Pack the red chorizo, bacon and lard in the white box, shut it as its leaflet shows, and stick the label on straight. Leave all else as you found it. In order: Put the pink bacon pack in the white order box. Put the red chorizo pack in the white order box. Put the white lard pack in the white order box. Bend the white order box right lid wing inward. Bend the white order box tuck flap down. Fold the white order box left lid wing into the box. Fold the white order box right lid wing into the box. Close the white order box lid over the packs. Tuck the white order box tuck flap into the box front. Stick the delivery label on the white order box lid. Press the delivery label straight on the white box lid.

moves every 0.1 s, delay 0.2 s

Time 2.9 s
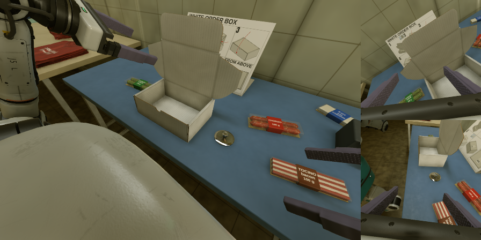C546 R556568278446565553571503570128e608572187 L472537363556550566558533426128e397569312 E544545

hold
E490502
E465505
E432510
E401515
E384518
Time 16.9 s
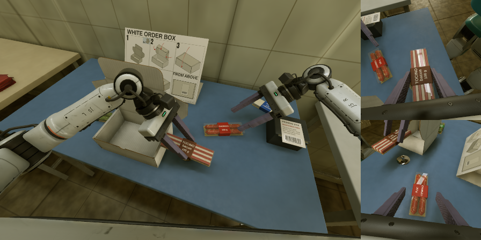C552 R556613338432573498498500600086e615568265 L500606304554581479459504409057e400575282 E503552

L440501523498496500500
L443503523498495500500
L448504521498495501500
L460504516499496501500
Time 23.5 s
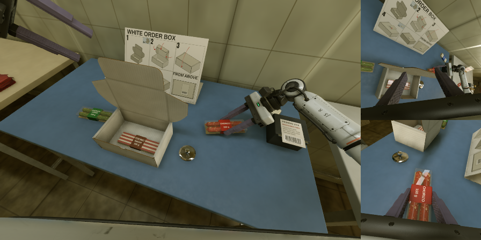C552 R545622336432574496494500600058e611573266 L436541349564571530570430517078e375540273 E503552

R454481466499489500500 L512465514490473489500
R448485467499494502500 L513465513489474487500
R445484472500499503500 L514464512489475484500
R443484478501507504500 L516465510488478481500
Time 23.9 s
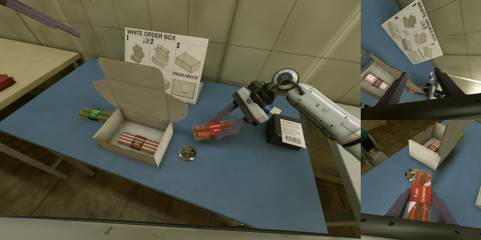C552 R526612322434574486481501598058e609573268 L442526355559567544544427552078e379534278 E503552

R443485484502513506500 L516468507486481478500
R446486489503517506500 L517472504484487476500
R450488495503519506500e486516499 L517476500483492475500
R451491499503518505500e477518504 L516482497481498475500
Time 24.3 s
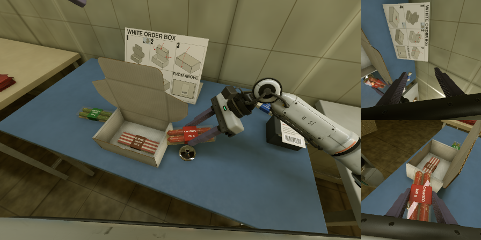C552 R501606314429570500497497600058e606577268 L449512359566558548504434575078e383530282 E503552

R449493502502517503500 L515487494480503476500
R445496506500515501500 L514492491478508479500
R442499511499513499500 L512495489478511481500
R444504514497509497500 L510498489479512485500
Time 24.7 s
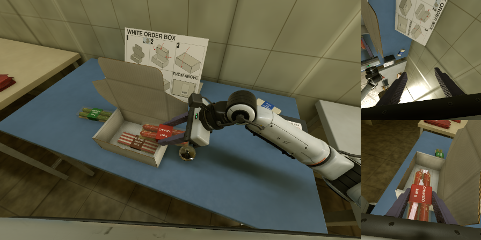C552 R478603315429567520523495597058e591584273 L456505356585544529487463592078e387531286 E503552

R449507515495506496500 L507499489481513489500
R461507513495503496500 L505499489484512492500
R474505510497502497500 L504501491487510495500
R487503505 L503501495493505497500
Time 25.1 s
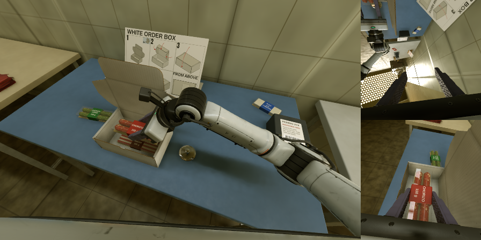C552 R457605321435572523532499595058e567583282 L459505351595532501501493600078e395531292 E503552

hold
R501500501 L500500499500500500500
hold
hold
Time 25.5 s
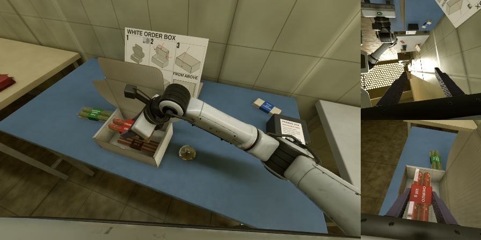C552 R453606322436573523533500594058e563583283 L460505350596529495506499600078e397531293 E503552

hold
R500512500
R500524500500499500500
R500534500
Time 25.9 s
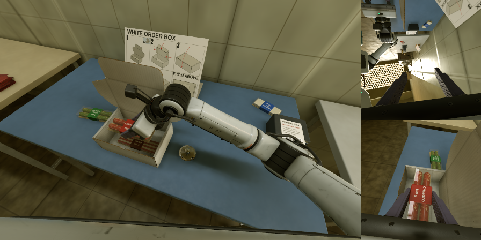C552 R453610322436573522533500594058e563583283 L460505350596529495506499600078e397531293 E503552

R500537501
R500532501
R500523500500500500518
R500511500
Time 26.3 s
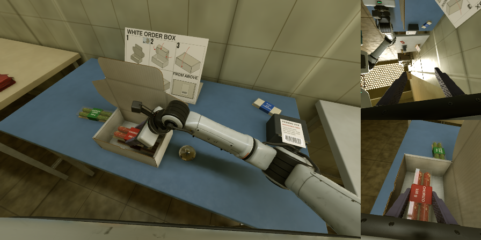C552 R453623323435573522532500595058e564588278 L460505350596529495506499600078e397531293 E503552

R500503500
hold
hold
hold
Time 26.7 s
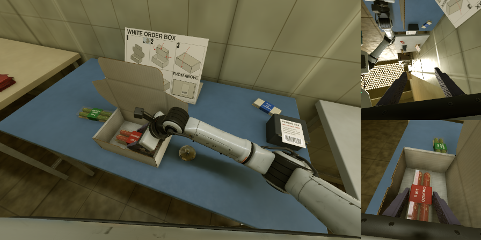C552 R453626323435573522532500595076e564589278 L460505350596529495506499600078e397531293 E503552

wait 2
R505489498
R510475496
R510459497
R510449496499499500500
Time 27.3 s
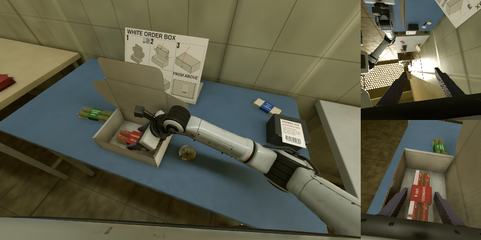C552 R455621322435573522532500595076e566588279 L460505350596529495506499600078e397531293 E503552

R519453487498497500500e513487509
R532465477497495500500
R546482473496495500500
R555495473495495500503
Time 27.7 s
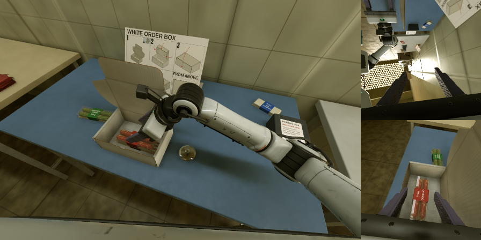C552 R464601316434573518529502596076e573582282 L460505350596529495506499600078e397531293 E503552

R561501481495496500500
R564502492496499499500
R564503503496502499500
R563503513496505499500
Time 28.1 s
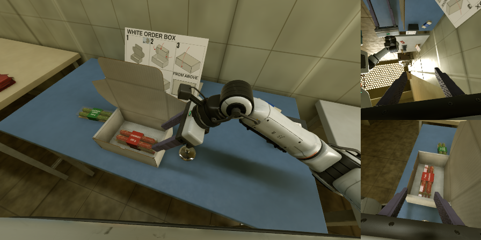C552 R490600308434574512525507597076e597581272 L460505350596529495506499600078e397531293 E503552

R561504523497507499500
R558504530498509499504
R556504534499510499500
R555504537499511499500
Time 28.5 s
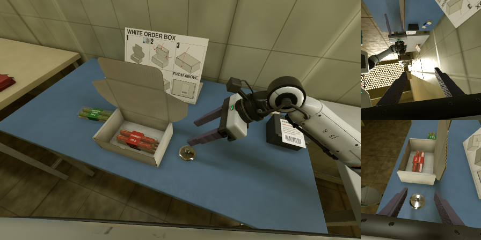C552 R516601317436575515535511593080e613575261 L460505350596529495506499600078e397531293 E503552

R555505537500511499500
R556506535500511499500
R557506533501512499500
R558506532502512499500
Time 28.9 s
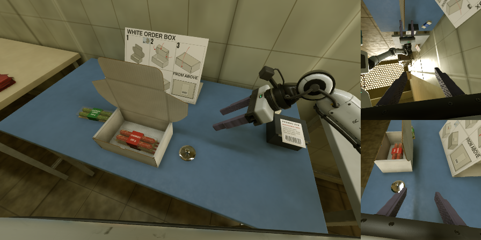C552 R541603333440576525549511586080e620571254 L460505350596529495506499600078e397531293 E503552

R559508530502512499500
R559508529502512499500
R560508528503511499500
R560509526503511498500
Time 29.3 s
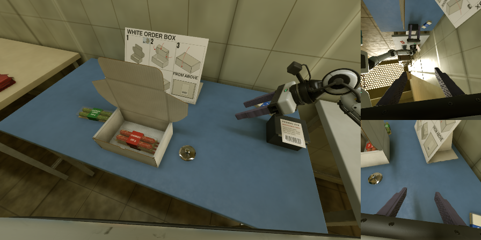C552 R567606346446575537564509576080e624568250 L460505350596529495506499600078e397531293 E503552

R561509525503512498500
R561509524504511498500
R558509522504510498500
R552508519503510498500
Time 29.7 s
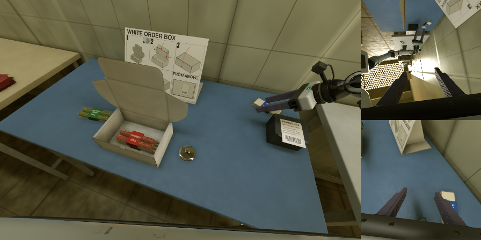C552 R594610357454574548576505565080e625566250 L460505350596529495506499600078e397531293 E503552

R541507515502508498500
R530505511502506498500
R516503506
R505501502
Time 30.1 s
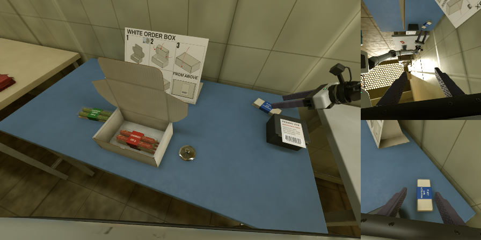C552 R613613363461573556583501556080e624566252 L460505350596529495506499600078e397531293 E503552

hold
hold
R496510504499499499505
R492520510497498498510
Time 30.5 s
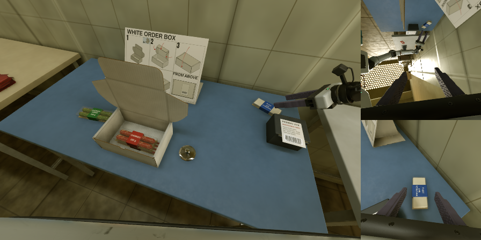C552 R614613364462573557583500555080e624566252 L460505350596529495506499600078e397531293 E503552

R489529515496496497500 L500500501
R488532516496495497505
R489528513497497497500
R492520510498499498500
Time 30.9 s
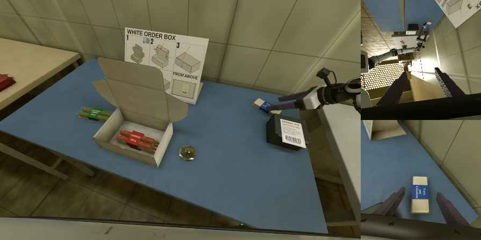C552 R610625370462577550580501560090e616568263 L460505350596529495506499600078e397531293 E503552

R497511505
hold
hold
R501500500500500500460
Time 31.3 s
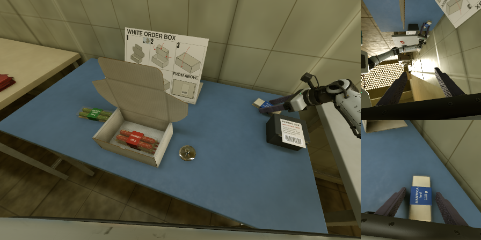C552 R608631372462579549579500561085e612569268 L460505350596529495506499600078e397531293 E503552

R500500501500500500460
R499500501500500500460
R499500500500500500490
R500500500500500500490
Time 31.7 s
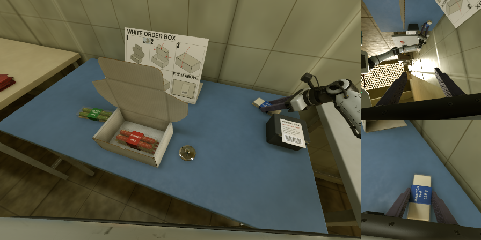C552 R608631372462579549579500561058e612569268 L460505350596529495506499600078e397531293 E503552

R501500500500500500490
hold
R500500500
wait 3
R501488499
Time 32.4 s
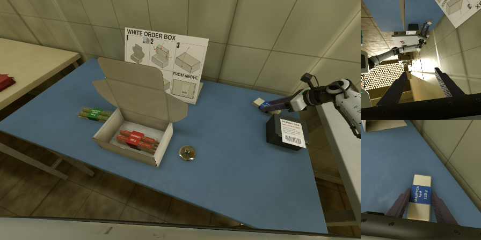C552 R608631372462579549579500561058e612569268 L460505350596529495506499600078e397531293 E503552

R499476498500499500500
R485471495500494500500
R467474492500488500500e502499498
R451484490501483500500
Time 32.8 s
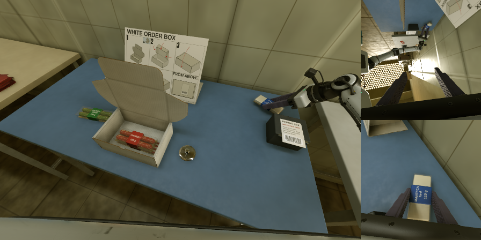C552 R603621371460579546575500566058e615567266 L460505350596529495506499600078e397531293 E503552

R442494487501480499500
R438497482500479499500
R439496478499479499500
R442495474499481499500
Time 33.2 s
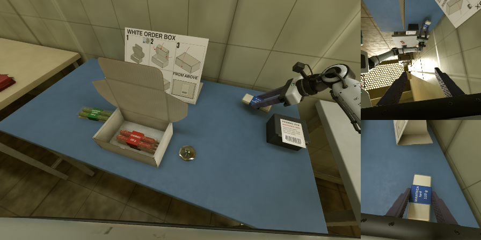C552 R581618365451579535556498583058e613569266 L460505350596529495506499600078e397531293 E503552

R444494471499483499500
R447493466499484499500
R449491464499485499500
R453489461499487498500
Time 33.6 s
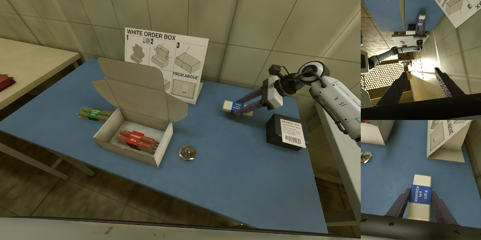C552 R556616353445581521532498595058e612571267 L460505350596529495506499600078e397531293 E503552

R455488458499489497500
R458488455498490497500
R460487454498491498500
R459487456498493498500e493505504
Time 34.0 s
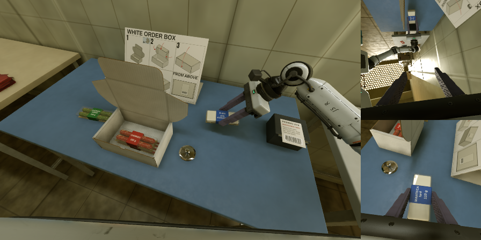C552 R536611335447584510515498599058e611572266 L460505350596529495506499600078e397531293 E503552

R457488459499495498500e486507509
R452489464499496498500
R447491471
R443493480499501501500
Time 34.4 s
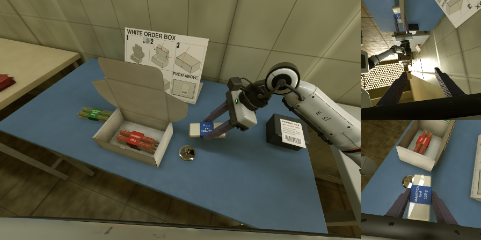C552 R517606317449586505507499600058e606574270 L460505350596529495506499600078e397530293 E503552

R440495488499503502500
R439498497500505503500
R439500504501507504500
R439501510501508505500
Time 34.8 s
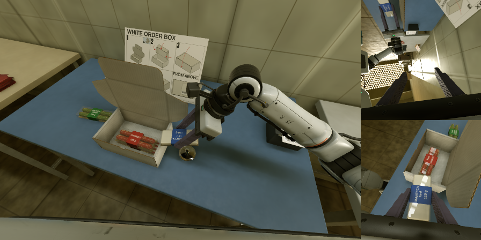C552 R491604311448585506511500599058e589577280 L460505350596529495506499600078e397530293 E503552

R440502515501509505500
R445504519501510505500e456506505
R452504520502509505500
R462504517502508505500
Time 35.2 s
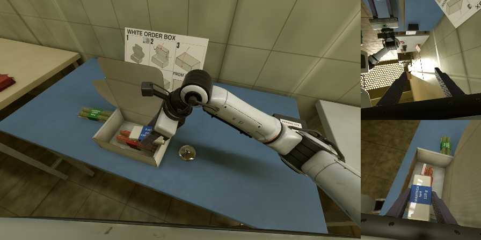C552 R465605317444582513524500597058e568579285 L460505350596529495506499600078e397530293 E503552

R473503514501506504500
R487502509501503502500
R497501504
hold
